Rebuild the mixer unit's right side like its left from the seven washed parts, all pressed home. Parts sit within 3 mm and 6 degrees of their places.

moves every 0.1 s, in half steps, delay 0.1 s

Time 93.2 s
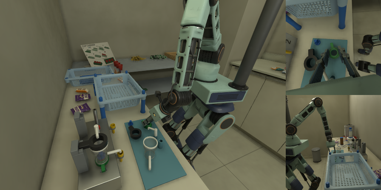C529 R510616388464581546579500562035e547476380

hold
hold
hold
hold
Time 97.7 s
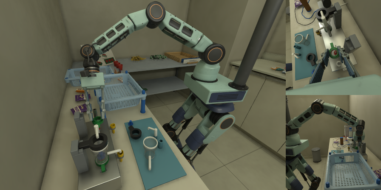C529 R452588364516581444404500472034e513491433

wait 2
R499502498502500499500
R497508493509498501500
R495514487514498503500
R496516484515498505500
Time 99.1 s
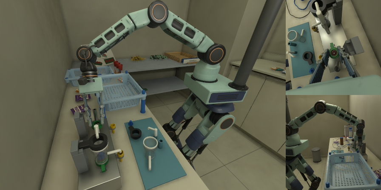C529 R451593361514588456405500469034e514491421

hold
R500502500
R499504498502500499500
R499506498e501500487
R502506499e502498484
R500506500e502500489
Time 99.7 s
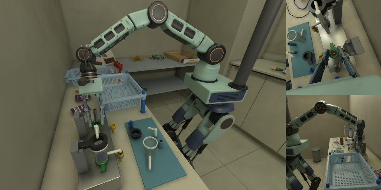C529 R451594361514589456405500469034e514491419

R498506505e503500492
R498504507496500500500e496504501
R500502504488500496500e494510511
R498504505484500493500
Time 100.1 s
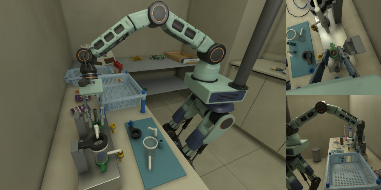C529 R451595362515587453405500469034e514492419

R498506505483500494500
R499508503486500497500e489516517
R501510502e496508501
R502512499e497506493
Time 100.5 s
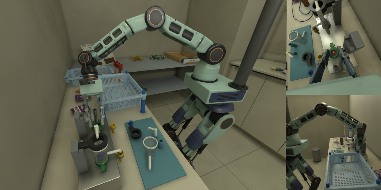C529 R451596363518582445405500469034e512496422

R500512500e497506493
R500510500e498506494
R500512500e498506494
R500512500e497506493
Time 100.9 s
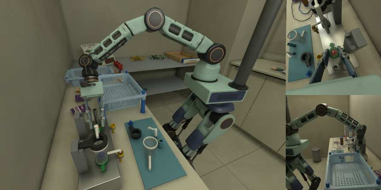C529 R451599363518582445405500469034e511497421

R500508500e496506495
Re499502498
hold
hold
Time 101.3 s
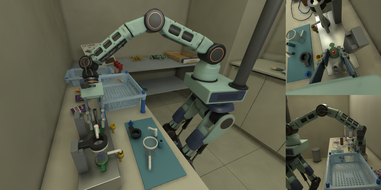C529 R451600363518581445405500469034e511498420

R500508500
R500514500502500499500
R501520502504500500500
R501526502
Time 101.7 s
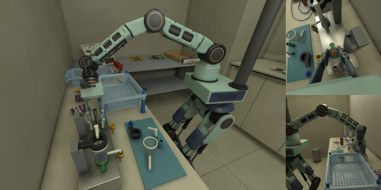C529 R451600363518582445405500469034e511498419

R501532502
R501536502504500500500
R501540502
R499540503
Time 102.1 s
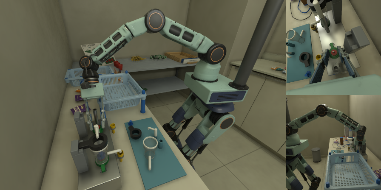C529 R451600363517582445405499469034e511498419

hold
hold
R498498501502500499500e504492488
R499492503499500498500e506488489
Re504494494
